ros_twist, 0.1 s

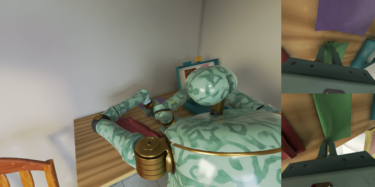R 396 37 21, 12 -45 -89, 22 -86 46, 7. L 603 86 22, 12 -45 -89, 21 -86 46, 21. Base. Camera -150 305 544, 91 -14 -40, -18 -98 -8

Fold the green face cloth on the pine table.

right_twist: {linear: {x: -0.009, y: 0.057, z: 0.020}, angular: {x: 0.17, y: 0.06, z: 0.02}}
right_gripper: {position: 0.025}
left_twist: {linear: {x: -0.015, y: 0.055, z: 0.008}, angular: {x: 0.20, y: 0.01, z: 0.00}}
left_gripper: {position: 0.024}
cmd_vel: {linear: {x: 0.000, y: 0.000}, angular: {z: 0.00}}
